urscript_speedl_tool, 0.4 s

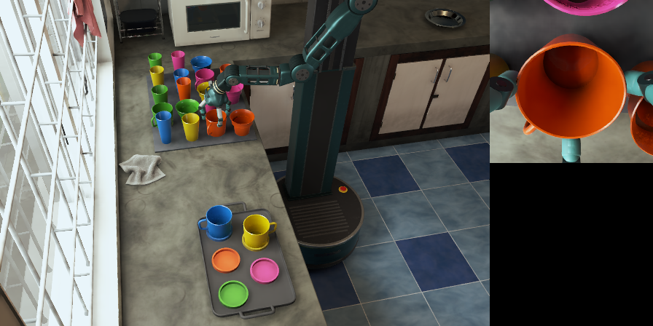R -99 1279 1599, 0 100 0, 97 0 -24, 81, tips 0 -56 152, 48 28 152, -31 18 150. Base. Camera 1375, 1 69 72, 100 -1 0

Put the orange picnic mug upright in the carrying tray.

speedl(in_tool([-0.014, -0.006, -0.170, 0.00, 0.00, 0.09]), a=5)
rq_move(141)
set_thumb([0.000, 0.000, 0.000])
set_index([0.000, 0.000, 0.000])
set_middle([0.000, 0.000, 0.000])
set_base([0.000, 0.000, 0.000])
